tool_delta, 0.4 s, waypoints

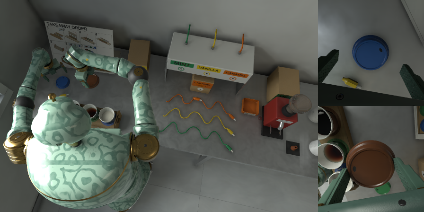R -356 1009 556, -1 100 0, 18 0 98, 79. L -632 1195 684, -1 100 0, 84 1 54, 110. Base. Camera 1277, 1 93 37, 100 -1 0

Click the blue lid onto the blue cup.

R500500500500500500498 L488501547 B500500500
